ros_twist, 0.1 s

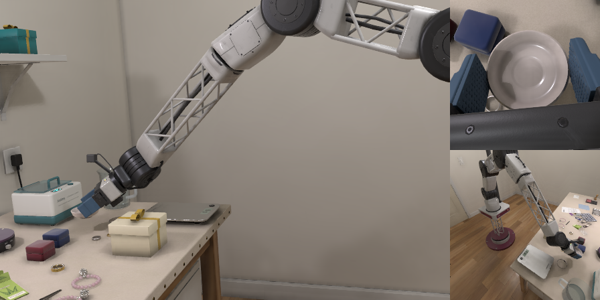R 1126 -182 81, 75 38 -54, 45 -89 0, 79. Camera 379 944 437, 28 -95 -17, -96 -27 -6

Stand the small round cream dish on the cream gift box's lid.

twist: {linear: {x: -0.183, y: 0.077, z: 0.086}, angular: {x: 0.00, y: -0.01, z: 0.14}}
gripper: {position: 0.073}
